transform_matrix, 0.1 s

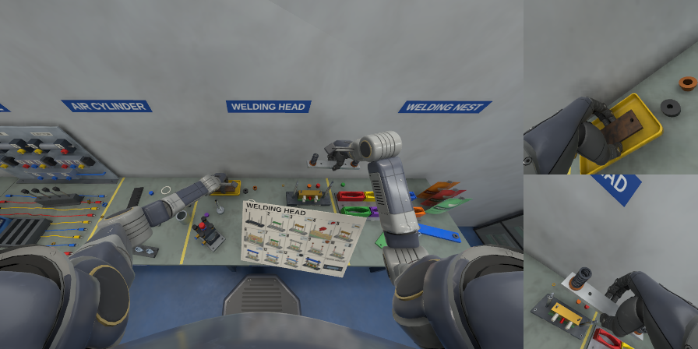R 524 -272 308, 0 0 -100, 100 0 0, 25, tips 16 27 124, 23 67 125, 6 66 125, -10 43 56, -22 42 51. L 592 199 19, 0 -2 -100, -100 0 0, 35, tips 15 -21 124, 24 -71 126, 6 -71 125, -10 -43 56, -22 -42 51. Base. Head 0 54. Camera 107 -1 821, 58 0 -81, 0 -100 0
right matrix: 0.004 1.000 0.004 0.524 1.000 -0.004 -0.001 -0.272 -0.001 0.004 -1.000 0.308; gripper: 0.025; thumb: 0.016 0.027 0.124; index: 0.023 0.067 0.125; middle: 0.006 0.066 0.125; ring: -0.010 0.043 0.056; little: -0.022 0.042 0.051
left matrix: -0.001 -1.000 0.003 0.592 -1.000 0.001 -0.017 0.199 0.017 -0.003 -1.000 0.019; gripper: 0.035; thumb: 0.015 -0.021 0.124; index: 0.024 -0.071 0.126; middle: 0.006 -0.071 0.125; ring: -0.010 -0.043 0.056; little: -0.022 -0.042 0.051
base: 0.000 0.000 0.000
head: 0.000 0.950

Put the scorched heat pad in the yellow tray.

right matrix: 0.004 1.000 0.003 0.524 1.000 -0.004 0.001 -0.272 0.001 0.003 -1.000 0.308; gripper: 0.010; thumb: 0.017 0.047 0.118; index: 0.023 0.056 0.122; middle: 0.005 0.056 0.121; little: -0.021 0.042 0.051
left matrix: -0.001 -1.000 0.002 0.591 -1.000 0.001 -0.014 0.199 0.014 -0.002 -1.000 0.017; gripper: 0.036; thumb: 0.015 -0.020 0.124; index: 0.024 -0.073 0.126; middle: 0.006 -0.073 0.125; little: -0.021 -0.041 0.051
